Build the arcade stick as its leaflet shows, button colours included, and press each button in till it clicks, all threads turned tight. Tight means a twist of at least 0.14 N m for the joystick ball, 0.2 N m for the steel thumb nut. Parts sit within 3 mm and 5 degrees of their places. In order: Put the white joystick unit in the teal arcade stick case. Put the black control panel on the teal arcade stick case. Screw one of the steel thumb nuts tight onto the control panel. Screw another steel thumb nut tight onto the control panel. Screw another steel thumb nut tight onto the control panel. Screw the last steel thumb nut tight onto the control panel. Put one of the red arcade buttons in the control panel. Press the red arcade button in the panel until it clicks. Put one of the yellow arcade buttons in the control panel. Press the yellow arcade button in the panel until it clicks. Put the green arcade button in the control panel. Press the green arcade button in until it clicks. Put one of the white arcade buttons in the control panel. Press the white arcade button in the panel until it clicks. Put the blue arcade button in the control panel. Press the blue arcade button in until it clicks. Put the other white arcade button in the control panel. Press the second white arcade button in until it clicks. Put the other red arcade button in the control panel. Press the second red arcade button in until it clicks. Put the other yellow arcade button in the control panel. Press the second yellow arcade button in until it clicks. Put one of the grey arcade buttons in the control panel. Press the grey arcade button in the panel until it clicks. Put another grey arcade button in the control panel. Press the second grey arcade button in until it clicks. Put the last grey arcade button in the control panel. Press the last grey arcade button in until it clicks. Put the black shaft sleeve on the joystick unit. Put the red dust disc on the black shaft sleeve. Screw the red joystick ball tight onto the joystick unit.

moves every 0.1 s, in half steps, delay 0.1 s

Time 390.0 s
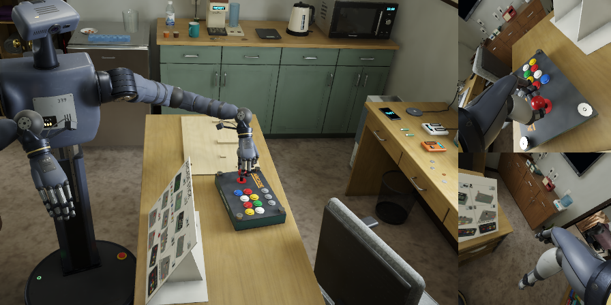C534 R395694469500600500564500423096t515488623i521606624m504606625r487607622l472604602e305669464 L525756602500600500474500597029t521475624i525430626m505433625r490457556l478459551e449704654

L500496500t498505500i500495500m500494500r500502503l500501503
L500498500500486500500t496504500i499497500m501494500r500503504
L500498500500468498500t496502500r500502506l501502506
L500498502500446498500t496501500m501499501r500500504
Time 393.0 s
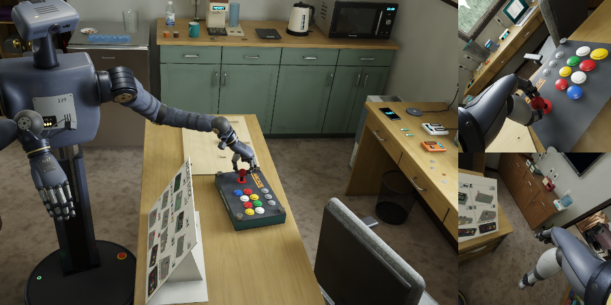C534 R395694469500600500564500423096t515488623i521606624m504606625r487607622l472604602e305669464 L525757602500600500400500508027t516475624i524433625m506433625r490460563l479461556e435722648

Lr500500497l500500498
Lm500507498r500499497l500499498
hold
L500498500500512500500
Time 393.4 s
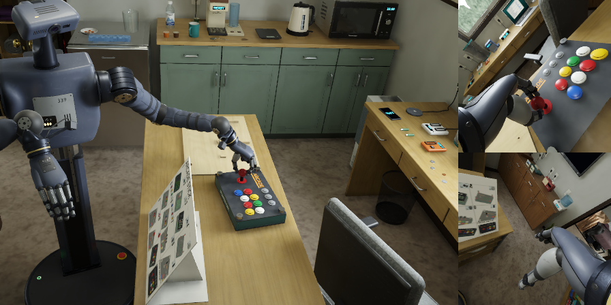C534 R395694469500600500564500423096t515488623i521606624m504606625r487607622l472604602e305669464 L525757602500600500400500508027t515475624i524433625m506433625r490459559l479460553e435722648

L500498500500526500500r499499498l500499499
L500500500500542500500t500486497i499508498
L500500500500556500500t499484496i499509498m500508497l500499499
L500498502500566500500t498482496m500509497r500499499l500499499
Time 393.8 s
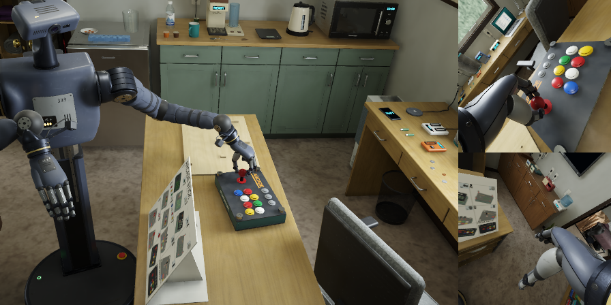C534 R395694469500600500564500423096t515488623i521606624m504606625r487607622l472604602e305669464 L526757602500600500405500531027t519475624i523433625m506434625r490458557l478459552e435719651

L500500500498568500500t495482495i499510497
L500500500498568500500t492482495i499511497r500499499
L498500500500568500500t488482495
L498500500500568500500
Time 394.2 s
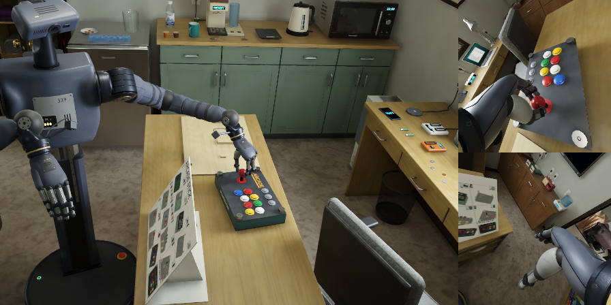C534 R395694469500600500564500423096t515488623i521606624m504606625r487607622l472604602e305669464 L526757602500600500430500571025t523474624i523432626m505436625r490457556l478458551e439709657

L498500498498568500500t488483495i499512497m501505498
L496502496498558500500
L494502496500546500500t483483494m502502499
L496502502500528500500m501505498
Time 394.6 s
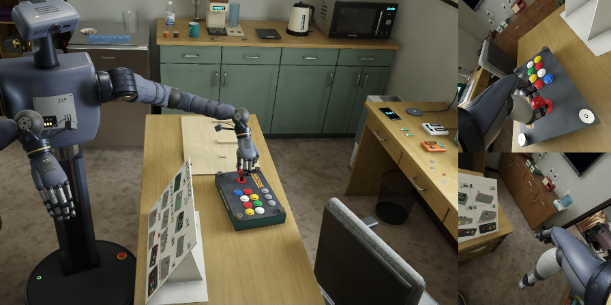C534 R395694469500600500564500423096t515488623i521606624m504606625r487607622l472604602e305669464 L526756602500600500466500594024t524474624i523433626m505436625r490457556l478458551e447706655

L500502502
Li499508498m501507498
hold
Lt489485496i499507498m501506498
Lt495494499i500503499m500503499
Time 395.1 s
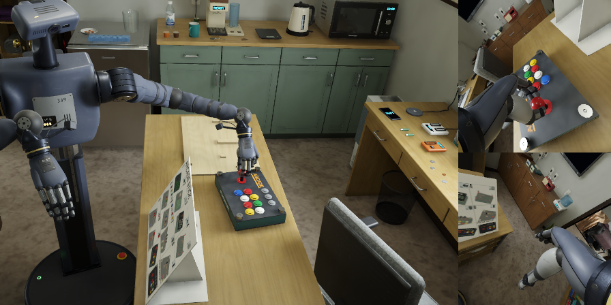C534 R395694469500600500564500423096t515488623i521606624m504606625r487607622l472604602e305669464 L525756602500600499473501596024t523474624i524434625m505435625r490457556l478458551e449705654

L502502502t501500500i500499500m500499500
L500500502t500502500i500498500m500498500
Lt500503500i499497500m500497500
L500498500t499504500i499497500m500496500
L500496500t497510500i500489500m500488500r500500503l500501503
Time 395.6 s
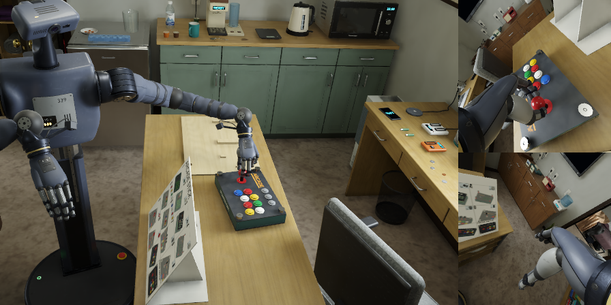C534 R395694469500600500564500423096t515488623i521606624m504606625r487607622l472604602e305669464 L526756602500600499474501597029t523476624i524431626m505432625r490457556l478458551e449705654

L498484502t495509500i500489499m501488500r500501504
L492470507t494507500i500492500m501492500r500502507l501502506
L472468524t495503500i500498500l500501503
L451478543502498500500r500500504l500500503e447518519
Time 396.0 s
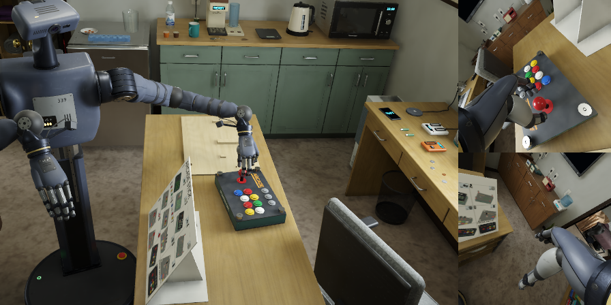C534 R395694469500600500564500423096t515488623i521606624m504606625r487607622l472604602e305669464 L525753603500600500474500597050t519485624i524420625m506420625r490458560l478460554e448704655

L444502559t498500500r500500502l500500502e431530516
L448524569500496500500r500500502
L467536576
L491538582500498502500r500500502l501500501
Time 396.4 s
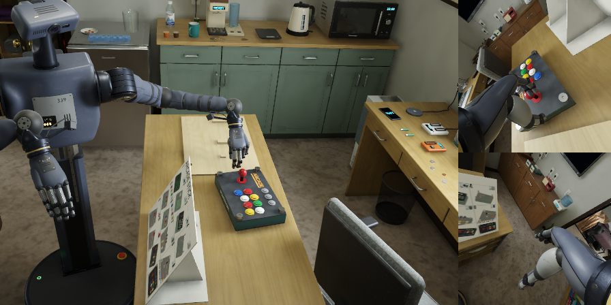C534 R395694469500600500564500423096t515488623i521606624m504606625r487607622l472604602e305669464 L515753614501600500472500596051t516486624i524421626m506420625r490459564l478460558e435708659

L513534581500498502500r500501501
L523530576
L522522559500498500500l500501501
L518516541
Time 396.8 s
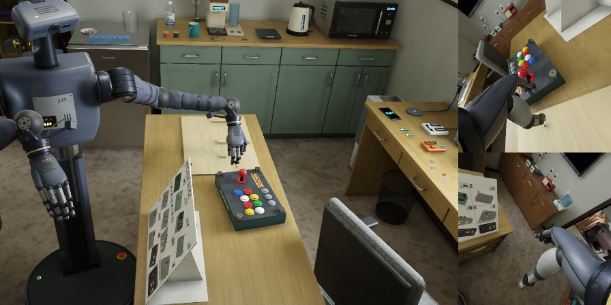C534 R395694469500600500564500423096t515488623i521606624m504606625r487607622l472604602e305669464 L516760631500600500471500596050t516486624i524421626m506420625r490460566l479460559e434709659

L509508523
L504502506
L500500500
hold
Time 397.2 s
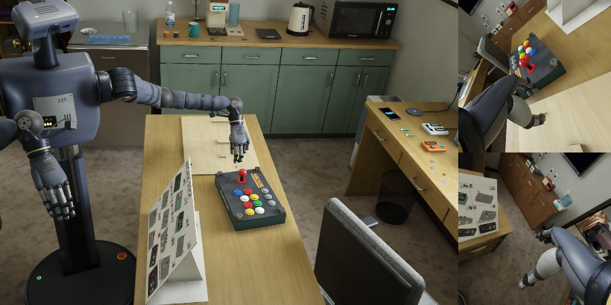C534 R395694469500600500564500423096t515488623i521606624m504606625r487607622l472604602e305669464 L518762637500600499470501595050t516486624i524421626m506420625r490460566l478461560e436708659

hold
Lt499502500i500497500r500500501
Lt499509501i499489501m500494501r500502508l501501503
Lt499518501i498484501m499484502r499495533l501501520
Lt500523499i497479499m498477501r496464553l498482543
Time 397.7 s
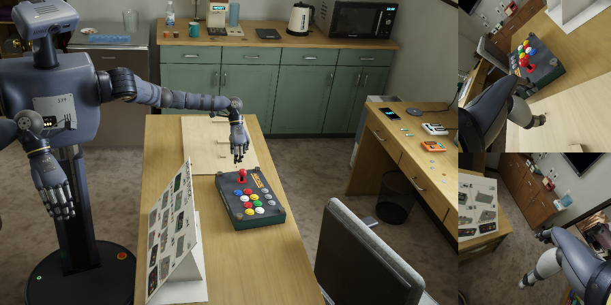C534 R395694469500600500564500423096t515488623i521606624m504606625r487607622l472604602e305669464 L518762637500600500470500595060t515491625i523414626m506417626r490462570l479462561e436708659

Lt501518497i498486498m498479499r498438547l493446543
Li499490498r499443524l491437524
Ll495455503
Lt500501500r500484498l499479493
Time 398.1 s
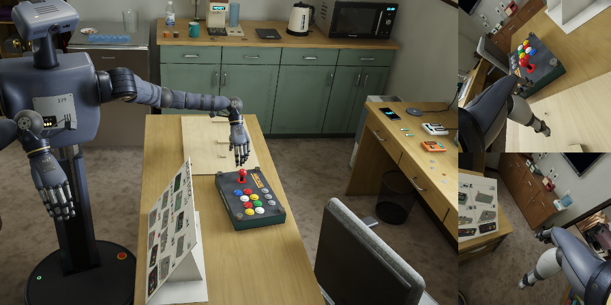C534 R395694469500600500564500423096t515488623i521606624m504606625r487607622l472604602e305669464 L518762637500600500470500595096t516512623i521396625m504394625r488404624l472408608e436708659

Ll501492496
hold
hold
L500518502t500497501i500505501m500503500r500502499l500501501
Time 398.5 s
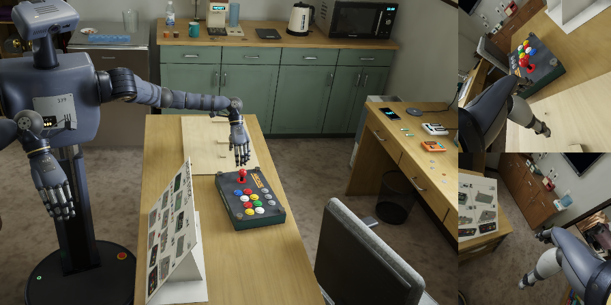C534 R395694469500600500564500423096t515488623i521606624m504606625r487607622l472604602e305669464 L518762637500600500470500595096t515513623i521394624m504393625r487393622l472396602e436708659

L498538502t500495501m500505500r500505499l500503502
L498548500m500505500
L500546496t500496500m500504500r500504500l500502501
L503534488t500499500
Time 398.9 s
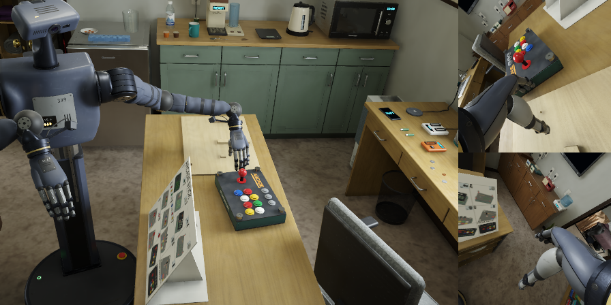C534 R395694469500600500564500423096t515488623i521606624m504606625r487607622l472604602e305669464 L518770637500600500470500595094t516508624i521399625m504398625r488398621l472399604e437711657

L503518480
L504506474
L506500468m500495499
L508500460502500500500m500491499r500499500
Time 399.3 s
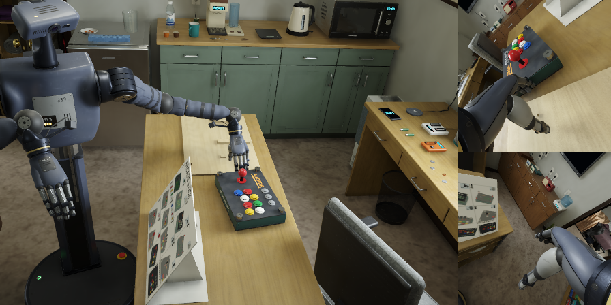C534 R395694469500600500564499423096t515488623i521606624m504606625r487607622l472604602e305669464 L518773634500600499469501595089t516507624i521399625m504408626r487401622l473401605e437713655

R502502494 L511502449m500487499r500496499
R502504492 L516504429m500481498r500493499
L519504411m501476498r500489498
R505506486 L524502397m501472497r501487497
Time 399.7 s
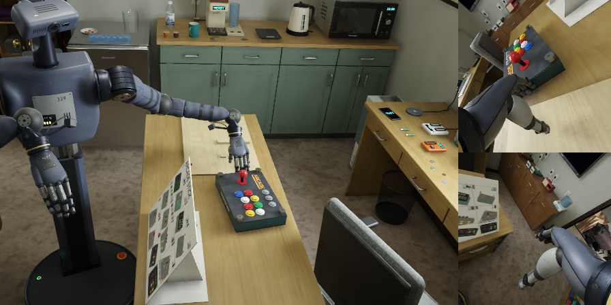C534 R394693471501600499564499423096t515488623i521606624m504606625r487607622l472604602e305669464 L519773629501600499467501594082t516507624i521403626m503417626r487408623l472401605e437714654

L525500391i500495499m502469496r501486497e533502482
R503506486 L523498391504508500500m502467494r501486496
L520498397m503467493r500487496
L520496401i500501500m503467492r500488496
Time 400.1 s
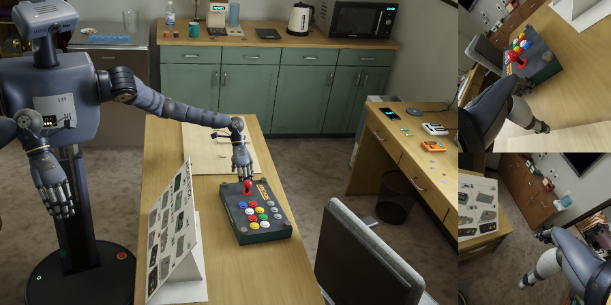C534 R394694470500600499564499423096t515488623i521606624m504606625r487607622l472604602e305669464 L522774613501600499467501594088t516507624i521399625m503409627r488401622l472401605e440716651

R504504492 L520494403i500501500m503468491
L520492401m503470490
L520492399m503471490r500494499
R502504492 L520490403m503473490r500497499
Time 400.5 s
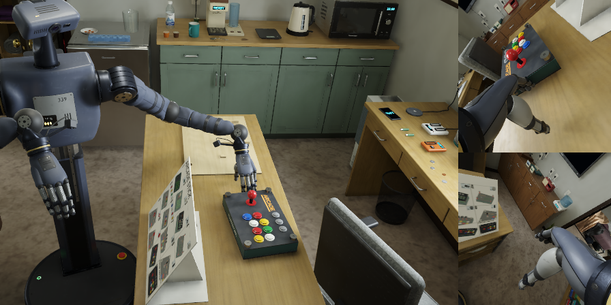C534 R395694470500600499564499423096t515488623i521606624m504606625r487607622l472604602e305669464 L525775598500600500468500595093t516507624i521400625m504400626r488393620l472401605e445718646

L520488405r500499500
L518490407r500503501
L518490407m502475491r500505502
R502504492 L520490409m501475491r500506502
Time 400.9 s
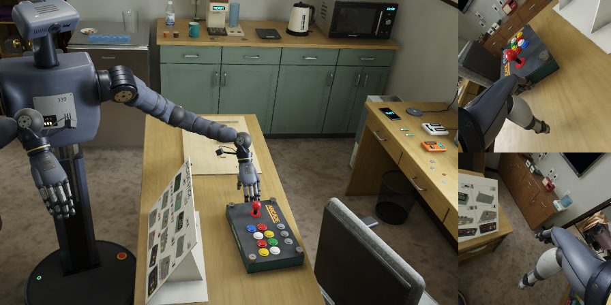C534 R395694470500600499564499423096t515488623i521606624m504606625r487607622l472604602e305669464 L528775583500600500468500595092t516507624i521399625m505400625r488393620l472401605e452719640

L520490409
L515492421r500503500
R501504490 L512490437m500474491
L509490456
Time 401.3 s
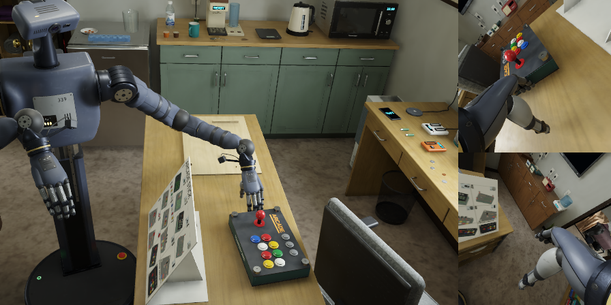C534 R395694470500600499564499423096t515488623i521606624m504606625r487607622l472604602e305669464 L530775571500600500469500595093t516507624i521399625m505400625r488399622l472400605e457720633

L506490472
Lm501476492
Lm501478492
R500502496 Lm501479493
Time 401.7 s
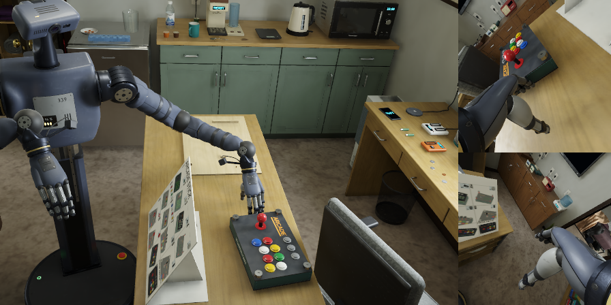C534 R395694469500600499564499423096t515488623i521606624m504606625r487607622l472604602e305669464 L531775568500600501469499595095t516507624i521399625m504396625r488399621l472400605e459720631

Lm501481493
R500502496 Lm501482494
L503490488t500503500i500497500m501479494r500496500l500496498
L500486506i500496500
L494478528
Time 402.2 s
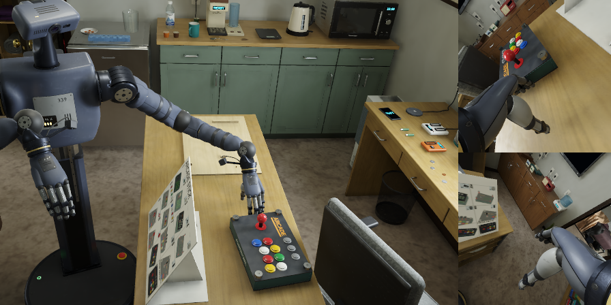C534 R395694469500600500564499423096t515488623i521606624m504606625r487607622l472604602e305669464 L531775568500600501469499595096t515508624i521399625m504394625r488399621l472400605e459719631

L491464552m500486495
R500500500 L486450569m499498499
L486436571m499515505
L488426565m499519506
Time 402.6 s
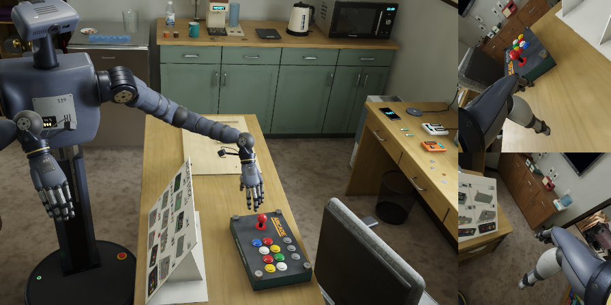C534 R395694468500600500563500423096t515488623i521606624m504606625r487607622l472604602e305669464 L529768578501600500470500595096t515510624i521398625m505376619r488396621l472397603e455717639

L490420558
L489418555m500508502
L489422551
L491430548
